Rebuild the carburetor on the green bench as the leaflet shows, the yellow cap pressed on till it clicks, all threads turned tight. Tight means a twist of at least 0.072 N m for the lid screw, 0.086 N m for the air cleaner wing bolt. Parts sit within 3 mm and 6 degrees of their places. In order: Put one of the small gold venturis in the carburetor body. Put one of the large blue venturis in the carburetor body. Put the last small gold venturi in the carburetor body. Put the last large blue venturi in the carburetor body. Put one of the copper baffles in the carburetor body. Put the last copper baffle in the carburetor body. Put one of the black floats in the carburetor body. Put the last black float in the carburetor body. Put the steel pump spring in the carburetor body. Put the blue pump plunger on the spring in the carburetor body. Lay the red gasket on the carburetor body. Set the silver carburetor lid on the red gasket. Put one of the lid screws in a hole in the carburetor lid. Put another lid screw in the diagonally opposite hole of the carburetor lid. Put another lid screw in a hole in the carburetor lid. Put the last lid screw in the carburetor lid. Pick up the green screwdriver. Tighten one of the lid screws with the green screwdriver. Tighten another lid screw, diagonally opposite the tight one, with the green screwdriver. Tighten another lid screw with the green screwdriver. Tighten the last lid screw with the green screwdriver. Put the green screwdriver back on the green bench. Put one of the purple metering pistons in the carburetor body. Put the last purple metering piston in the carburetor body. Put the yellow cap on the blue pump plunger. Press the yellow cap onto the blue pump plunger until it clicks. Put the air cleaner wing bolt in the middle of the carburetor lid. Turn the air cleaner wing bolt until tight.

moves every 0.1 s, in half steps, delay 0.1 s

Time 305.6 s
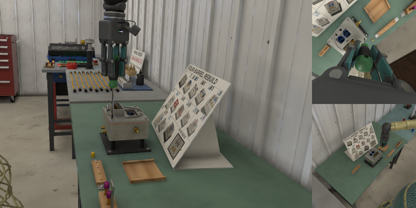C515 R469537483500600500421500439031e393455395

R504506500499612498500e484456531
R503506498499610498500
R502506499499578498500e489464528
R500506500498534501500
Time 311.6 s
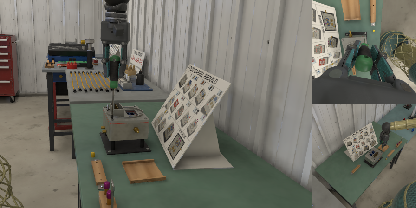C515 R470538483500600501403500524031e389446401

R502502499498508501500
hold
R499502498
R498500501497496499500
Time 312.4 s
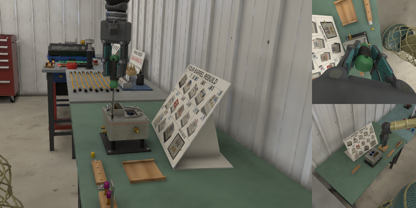C515 R470537483500600500401500511031e391449399

R497500502501390502500e518552465
R497500502501390502500e516548469
R496498500501392502500e514544473
R496498500500392500500e515544474
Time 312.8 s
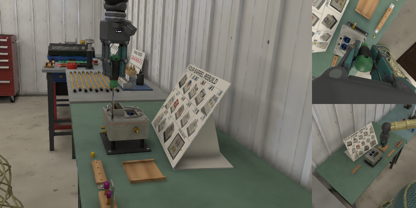C515 R469537483500600500425500434031e394459392

R496500498500390500500
R496502498501392502500e512542478
R496500498501394502500
R499500498500394500500e511540484
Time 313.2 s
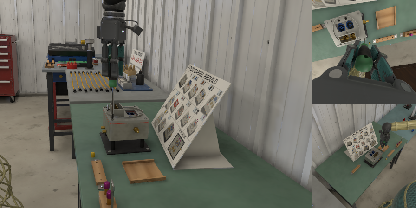C515 R468537483500600500496500400031e397468388

R499500498500396500500
R498502497501396502500e510538486
R501500497501396502500e512542485
R501500497500396500500
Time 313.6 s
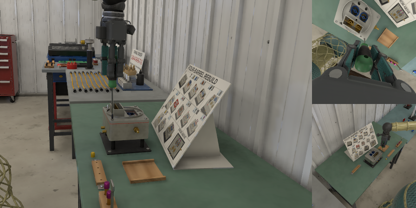C515 R468537482500600500568500427031e399477384

R501500497500396500500e509530492
R502498499500396500500e511536491
R503500498500396500500
R503502498500396500500e508530495
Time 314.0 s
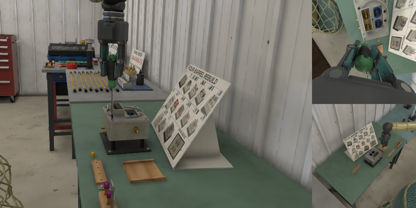C515 R469537481500600500600500496031e401483383

R503498501500396500500
R503500501500396500500e511530498
R504498502501396502500e512534497
R503502501501396502500
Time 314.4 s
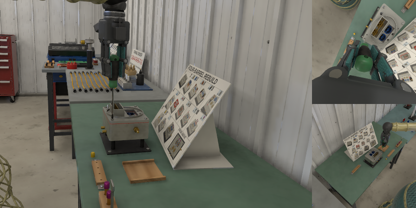C515 R469537481500600500573500568031e403490382

R504500502500402500500e510524501
R501502502500436500500
R500506500500480500500
R500506500500534500500
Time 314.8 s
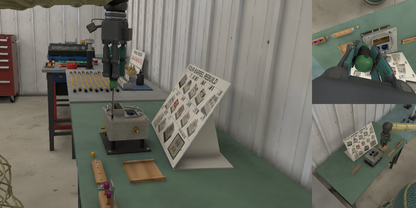C515 R470538481500600500524500597031e404493382

R497504499500580500500e494482501
R496504500497600499500e493480500
R496504500498604501500
R496504500500604500500e492476503
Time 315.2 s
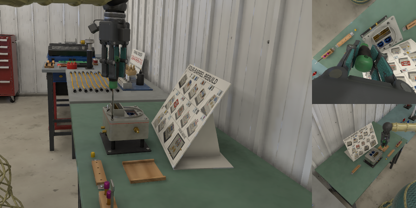C515 R469538481500600500573500569031e403488382

R497504502500604500500
R497504502500604500500e492472505
R498504504498606501500e493472507
R498504504498604501500e494472509
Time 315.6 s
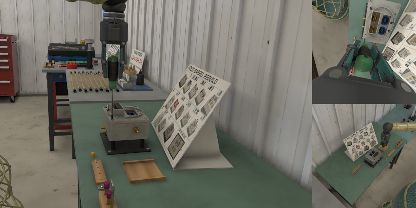C515 R469538481500600500600500498030e401482383

R498504504500604500500e494472509
R498504504500604500500
R499504506500606500500e491466513
R500504507498606501500e494468513
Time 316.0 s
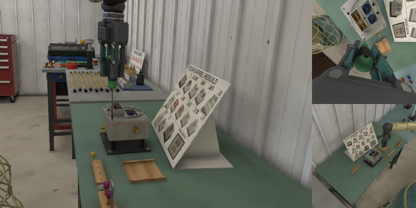C515 R468538482500600501569500428030e399475385

R501504506498606501500e493466516
R503504505500608500500e492464517
R502504503500608500500e491466515
R504504502499608498500
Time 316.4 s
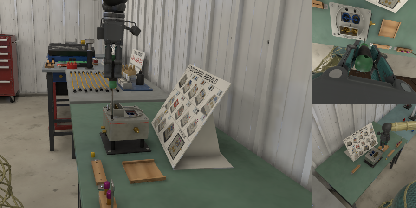C515 R469538483500600500496500400030e397467388

R504504502499608498500e488460519
R504504502499608498500
R504504500499608498500e487462520
R503504498499608498500
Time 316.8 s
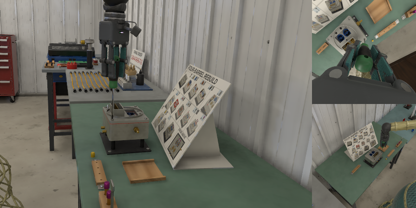C515 R469538483500600500425500434031e394458393

R503504498499608498500e485458526
R502504499497608499500
R502502499497610499500e483452534
R502502499499594498500
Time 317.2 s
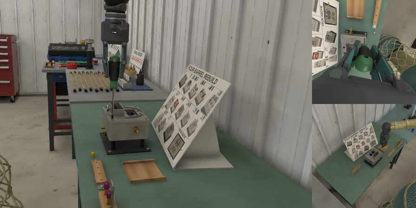C515 R470538483500600500400500510031e390449399

R501502497500552500500
R502502499
hold
hold
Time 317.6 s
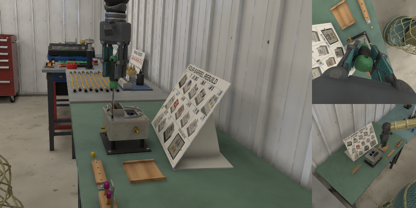C515 R470538482500600501409500542030e389445401

R499498503497494499500
R499496503497480499500e504508495
R499494503500442500500
R498496501501406502500e518544468
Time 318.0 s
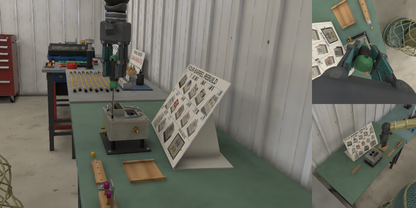C515 R470538483500600500405500531030e390448400

R498498501501392502500
R497502502501390502500e519548469
R495500503500390500500e517550471
R497500502500392500500
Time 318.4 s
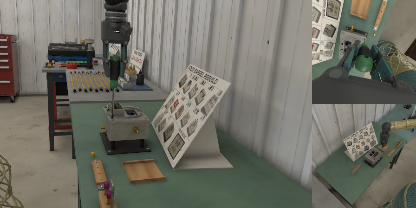C515 R469537483500600500412500453030e394458393

R497500499501392502500e514544477
R497498499501392502500e515548474
R497500499501392502500
R497500499500394500500e511538484
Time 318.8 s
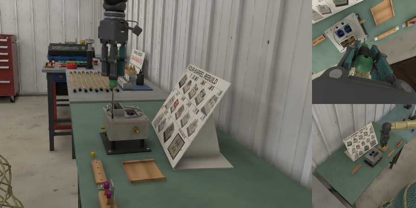C515 R469537483500600500474500403030e397467388

R497500499500396500500
R498502497501396502500e509538485
R498500497501396502500e509538485
R499500498500396500500e511536488
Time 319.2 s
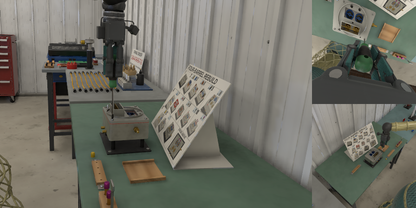C515 R468538482500600500550500414030e399475385

R500500500500396500500
R502500499500396500500e509532492
R501500497500396500500e509534492
R502500496501396502500e509534492
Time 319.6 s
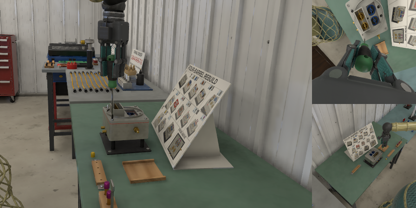C515 R468538482500600500597500475030e401482383

R502500499501396502500e510532494
R503500501500396500500
R503498501500396500500e508524497
R503500501500396500500e510532496
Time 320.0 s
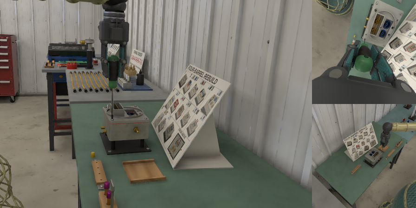C515 R469538481500600500586500550030e403488382

R503500501500396500500e511532498
R503502501500412500500
R501504502500452500500
R498506501500502500500
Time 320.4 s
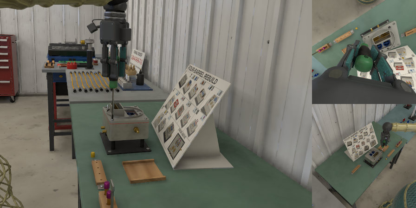C515 R470538481500600500535500594030e404493382

R498504501500556500500e497494499
R497504499500592500500
R498504501500606500500e491476501
R497504502500608500500e492476503
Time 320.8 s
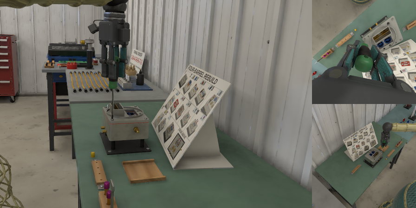C515 R469538481500600500573500569030e403489382

R497504502500606500500e493476504
R497504502500606500500e493476504
R498504504500608500500
R498504504500608500500e491468508
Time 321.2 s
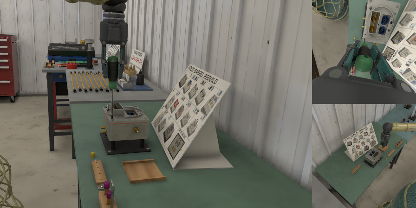C515 R469538481500600500600500496030e401483383

R498504504498606501500e494472509
R499504506498606501500e495472510
R500504504500606500500
R500504504500606500500e491466513
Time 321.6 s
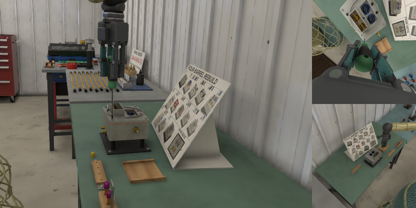C515 R468538482500600500567500425030e399476385

R500504504500606500500e494470513
R500504504500606500500
R502504503500606500500e492464517
R502504503500606500500e492468517
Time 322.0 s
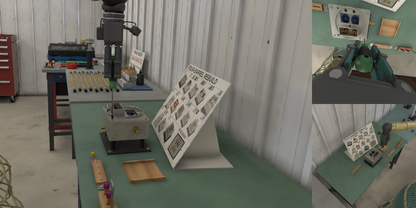C515 R469538482500600500493500400031e397468388

R502504503500606500500e490466518
R504504502500608500500
R504504502500608500500e489458524
R504504502500610500500e489462524
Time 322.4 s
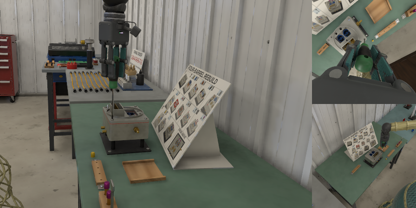C515 R469538483500600500423500436031e394459392

R503504501500610500500e487458525
R502502499499610498500e485456528
R502502499497612499500
R503502498498590501500e486460530
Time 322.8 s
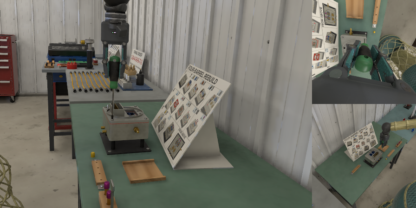C515 R470538483500600501401500513031e391449399

R502502499498546501500
R499502498
R499502498
hold
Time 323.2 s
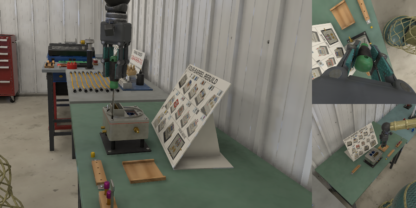C515 R470538483500600501410500543030e390447400

R500500500498496501500
R500498500498492501500
R500496500500470500500e507516489
R498494501500430500500
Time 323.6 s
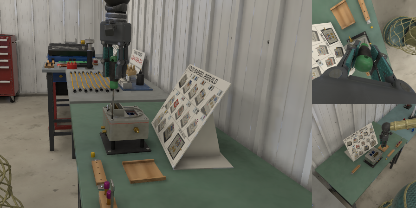C515 R470538483500600500407500538030e390448399

R498496504500400500500e517542471
R498500504500392500500e520552468
R497502502501392502500
R496500500501392502500e515544474
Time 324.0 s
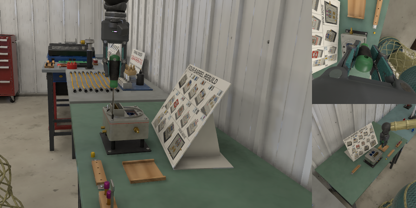C515 R470538483500600500406500467030e394457393

R496498500500390500500e516546476
R497500499500390500500e514544477
R497502499501392502500e512542481
R496500500501394502500e511538484
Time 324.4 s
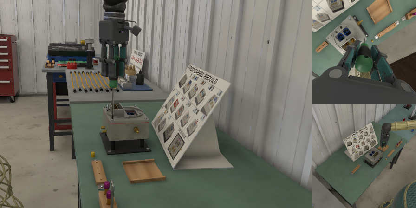C515 R469538483500600500460500408030e397467388

R497500499500396500500e511538484
R499500498500396500500
R498500497500396500500e510538486
R499500498500396500500
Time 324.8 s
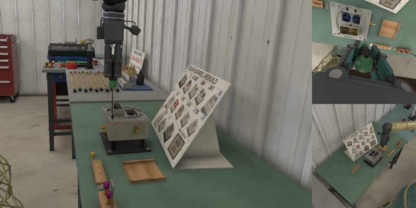C515 R468538482500600500537500407030e399475385

R499500498501396502500e510534489
R501498497500396500500e510536489
R501500497500396500500
R501500497500396500500e508530495
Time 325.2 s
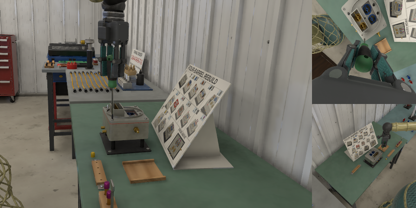C515 R468538482500600500592500460030e401482383

R502500499500396500500
R504500500501396502500e510530496
R504500500501396502500e512532497
R503500501500396500500e510530496
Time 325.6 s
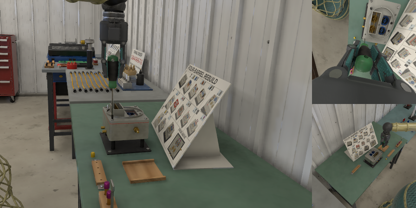C515 R469538481500600500593500537030e403488382

R503500501500396500500
R503500501500396500500e509526499
R501502502500424500500
R501508502500466500500
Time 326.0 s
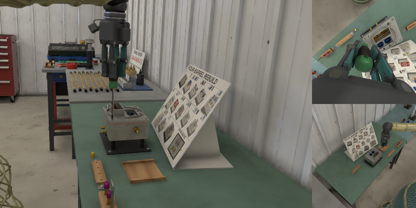C515 R470538481500600500542500591030e405493382

R498506501500518500500e500500500
R497506499500568500500e496490500
R497506499500598500500e493482500
R496506500500606500500
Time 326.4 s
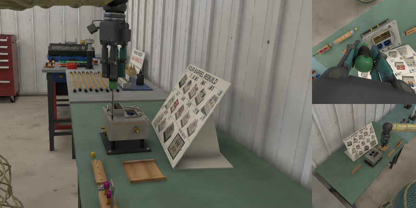C515 R469538481500600500563500578030e404491382

R497506502500608500500e492474503
R497506502498608501500
R498506504498608501500e494474506
R498506504500608500500
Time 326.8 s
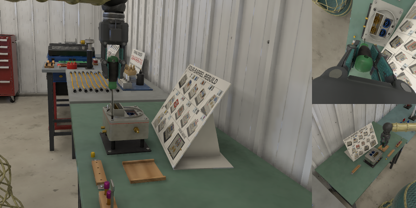C515 R469538481500600500600500510030e402485382

R498504504500606500500e492474505
R498504504500608500500e493474507
R499504506500608500500e492468510
R500504504500606500500e493468511
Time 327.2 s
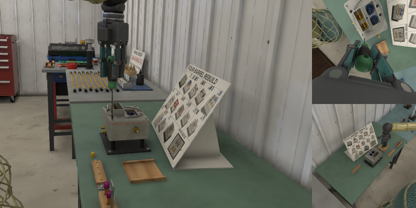C515 R468538482500600500577500436030e400478384

R500504504500608500500e493468511
R500504504500608500500e492466514
R500504504500606500500e492466514
R500504504500606500500e492466517
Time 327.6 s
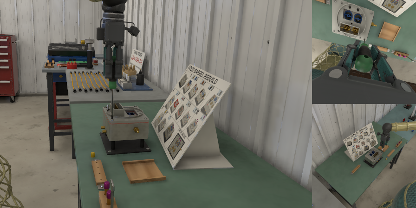C515 R468538482500600500508500400030e398471387

R502504503500606500500e492466517
R504504502500606500500
R504504502500608500500e489460521
R504504502500610500500e489462521
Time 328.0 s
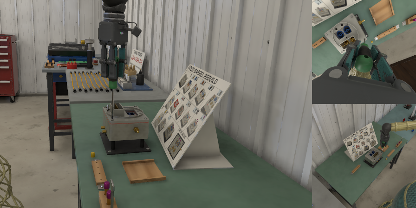C515 R469538483500600500434500425031e396462391

R504504500500610500500e489460524
R504504500500610500500e485458526
R503504498499610498500e485456528
R503504498497610499500e484454531
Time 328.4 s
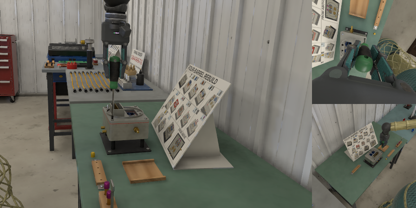C515 R470538483500600501400500497031e392453396

R502504499497578499500
R500504500498534501500
hold
R501504497500500500500
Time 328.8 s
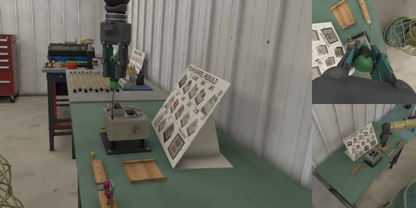C515 R470538483500600500409500542030e391448399

hold
R500504500
R501500502498494501500
R499496503498488501500
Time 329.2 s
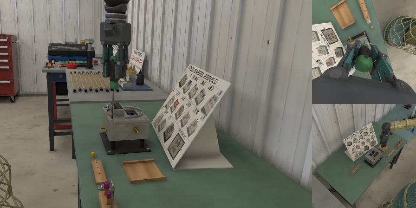C515 R470538483500600501409500542030e391449399

R499496503500458500500e509518487
R497496502500420500500e515536474
R496498500500400500500e517546471
R497500502501394502500
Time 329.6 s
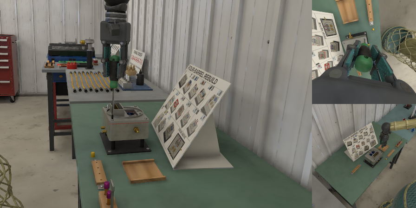C515 R470538483500600500400500500030e393455395

R497500502501394502500e515544474
R496500500500394500500e515546474
R496500498500394500500
R496500498501396502500e512540481
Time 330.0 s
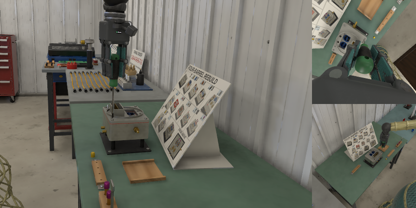C515 R469538483500600500430500429030e396464390

R496502500501426502500
R498508501500470500500
R501506502500526500500e500494504
R502504503500576500500e495476515
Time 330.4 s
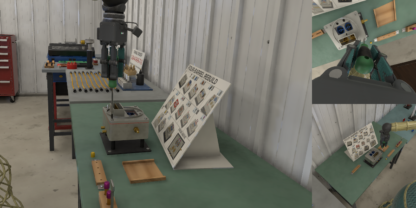C515 R469539483500600500463500407030e397467388

R503504505499602498500e491464520
R505504504499608498500
R504504502499578498500e492470517
R502504499500534500500
